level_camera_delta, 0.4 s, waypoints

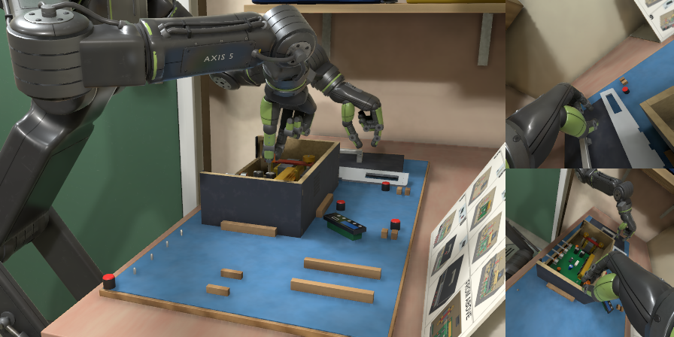R 28 236 873, -16 99 5, 28 -1 96, 3, tips 15 38 125, 24 53 126, 6 58 126, -10 41 60, -21 41 55. L 248 301 1195, 17 98 -6, -93 18 33, 8, tips 15 -31 124, 16 -64 125, 6 -44 74, -10 -40 66, -21 -39 60. Base. Camera 390, 0 29 96, 100 1 0

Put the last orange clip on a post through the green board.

R501501507499464500497t501506498i499497499m500497499r500500500l500500500 L500500500500500500499t500500500i500501500m500500500r500500500l500500500 B500500500
